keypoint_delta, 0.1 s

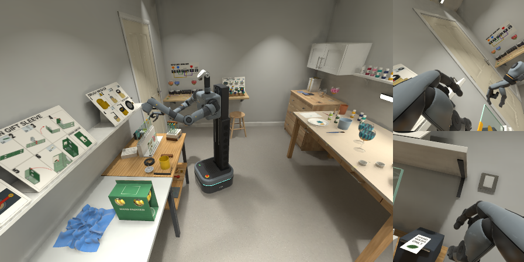R -571 761 1739, -58 71 -40, -80 -58 13, 20, tips 17 21 123, 26 72 124, 6 44 75, -13 40 67. L -505 547 1463, -25 81 53, 34 59 -73, 29, tips 17 -14 124, 26 -77 125, 6 -43 75, -13 -40 67. Base. Camera 924, -3 48 88, 100 6 0

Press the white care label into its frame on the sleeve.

R500500501504503498497497500t500500500i500500500m500501500r500500500 L500500500501502498499497505t500500500 B505500522
